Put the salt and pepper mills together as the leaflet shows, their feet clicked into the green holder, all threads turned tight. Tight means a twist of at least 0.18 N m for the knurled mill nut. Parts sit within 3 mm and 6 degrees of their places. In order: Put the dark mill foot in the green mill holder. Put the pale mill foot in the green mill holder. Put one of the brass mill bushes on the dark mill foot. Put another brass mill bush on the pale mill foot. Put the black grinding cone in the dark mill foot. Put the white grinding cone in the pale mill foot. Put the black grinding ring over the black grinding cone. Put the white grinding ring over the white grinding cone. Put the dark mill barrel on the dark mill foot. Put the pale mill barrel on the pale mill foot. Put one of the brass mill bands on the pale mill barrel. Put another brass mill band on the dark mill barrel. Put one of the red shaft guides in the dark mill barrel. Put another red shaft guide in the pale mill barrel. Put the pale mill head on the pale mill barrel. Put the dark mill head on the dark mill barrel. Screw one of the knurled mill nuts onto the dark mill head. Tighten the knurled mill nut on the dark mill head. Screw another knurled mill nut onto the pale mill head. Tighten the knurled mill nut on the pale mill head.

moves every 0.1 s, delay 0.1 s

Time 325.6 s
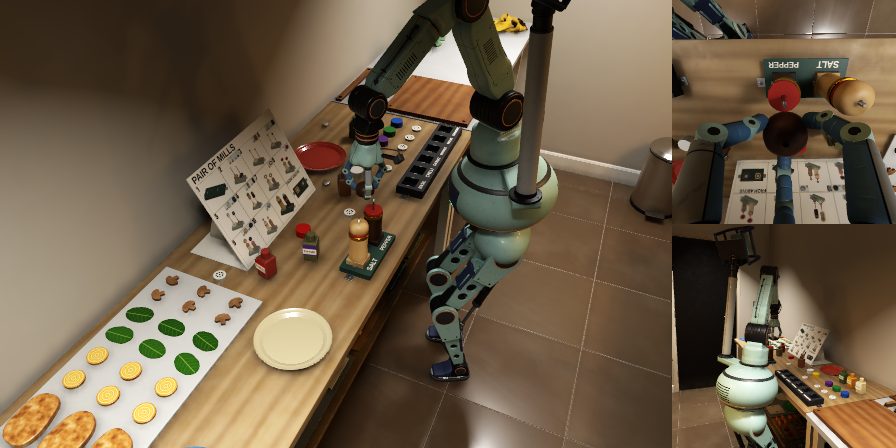C539 R521722569500600500417500444046t500471646i528516646m473516646e580610611

R504500498
R505501498
R505501498
R505500498
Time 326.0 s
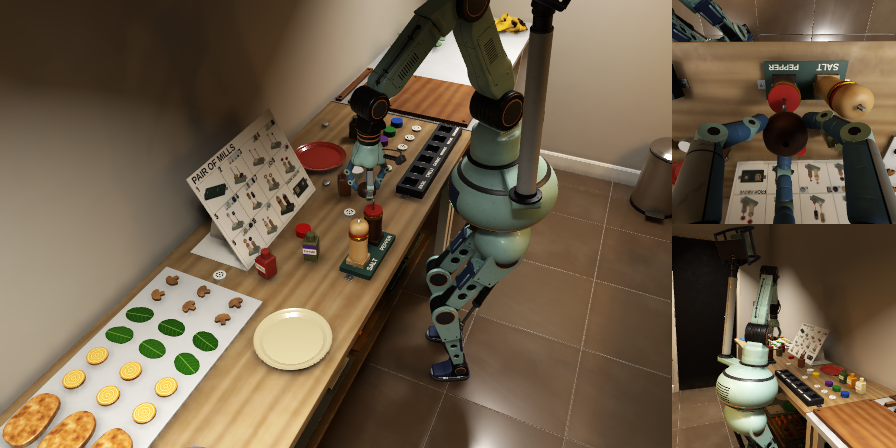C539 R523722568500600500417500444046t500471646i528516646m473516646e580610610

R505500498i485494495m512492495
R505501498
R505501498
R505501498
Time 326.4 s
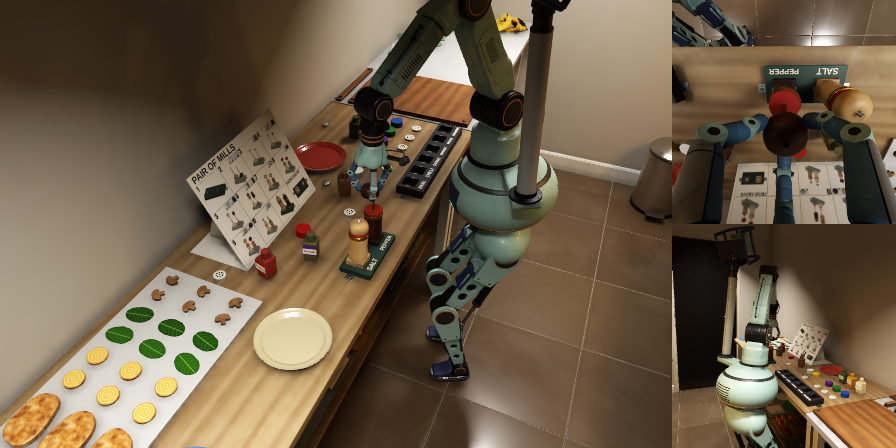C539 R525722567500600500417500444046t500471646i527517646m472516646e581610610

R504501498
R503502498i487492495
R503504499
R502505499
